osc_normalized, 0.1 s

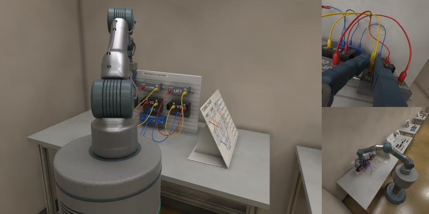R 623 362 260, 0 0 -100, -8 100 0, 16. Base. Camera -542 -455 593, 85 43 -31, 46 -89 3

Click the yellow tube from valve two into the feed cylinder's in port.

[0.000, 0.000, 0.000, 0.000, 0.000, 0.000, 0.43, 0.000, 0.000, 0.000]
